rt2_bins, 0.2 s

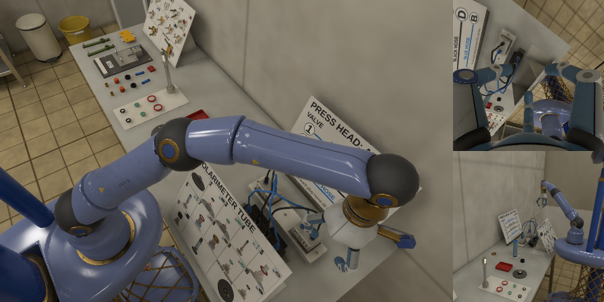R 455 -403 385, 0 0 -100, -100 4 0, 60, tips 0 -38 140, 33 19 139, -33 19 140. Base. Camera 156 -432 982, 36 47 -81, 80 -60 0

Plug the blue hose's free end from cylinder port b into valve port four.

0 127 128 131 128 128 128 147 128 128 128 128 128 128 128 128 128 128 128 128
